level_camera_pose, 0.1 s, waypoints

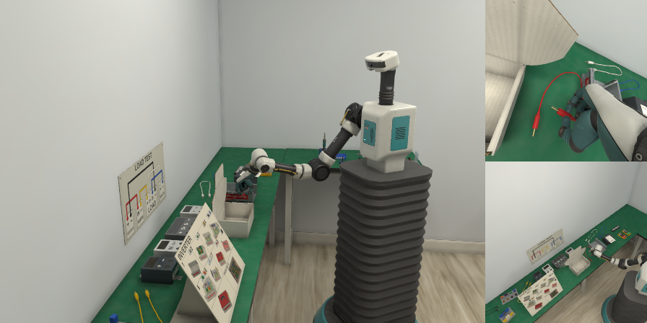R 4 844 2126, 13 98 -13, -85 17 49, 0, tips 18 38 105, 19 58 107, 6 44 63, -10 43 56, -22 41 51. Base. Camera 920, 0 30 96, 100 1 0
R501711782513598487415517549000t500500500i500500500m500500500r500500500l500500500 B500500500

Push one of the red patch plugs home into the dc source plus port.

R503713781509599491438513577000t501513492i502488493m500500501
